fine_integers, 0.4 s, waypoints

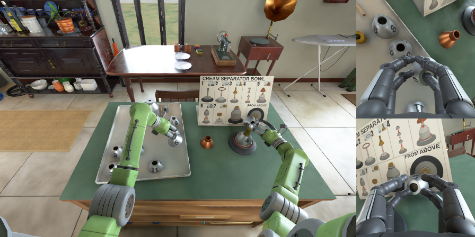R 676 -464 74, 97 20 -15, 15 -94 -31, 26, tips 19 -23 146, 18 19 146, -18 19 145, -18 -19 146. L 593 31 92, 27 -44 -86, -59 -78 21, 0, tips 18 6 146, 18 -7 146, -18 -10 146, -18 9 145. Base. Camera 115 -2 693, 70 0 -72, 0 -100 0
67610,-46351,7355,-21524,1215,-17953,2614,1857,-2300,14607,1842,1913,14573,-1842,1885,14544,-1842,-1907,14602,59313,3104,9229,26072,-7942,5708,0,1842,563,14603,1842,-742,14576,-1842,-1027,14563,-1842,935,14531,0,0,0

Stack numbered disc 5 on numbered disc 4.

67632,-46307,7320,-21550,1231,-17937,2981,1857,-2301,14707,1842,2307,14644,-1842,2310,14614,-1842,-2275,14620,59265,3114,9258,26061,-7938,5705,0,1842,339,14434,1842,-408,14485,-1842,-803,14484,-1842,699,14444,-2,1,2
